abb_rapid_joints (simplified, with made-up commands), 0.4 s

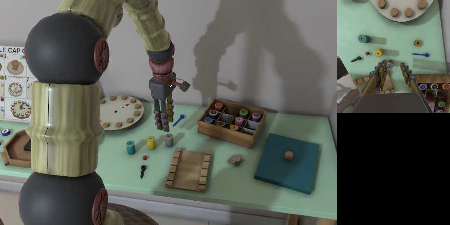R joints -7 30 34 79 -1 37 -74, 646 71 95, 0 -1 -100, 99 -15 0, 43. Torso joints 277. Base. Camera -217 -280 843, 74 29 -61, 33 -94 -5
MoveAbsJ [-6.7,30.3,33.8,79.0,-0.7,36.5,-74.4], v10, fine, tool0;
g_MoveTo 42.8;
Set_torso [277.2];
Set_base [0.0,0.0,0.0];

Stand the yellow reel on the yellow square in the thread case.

MoveAbsJ [-11.3,25.8,36.6,84.8,0.4,32.6,-69.4], v200, fine, tool0;
Set_base [-0.1,0.0,0.0];
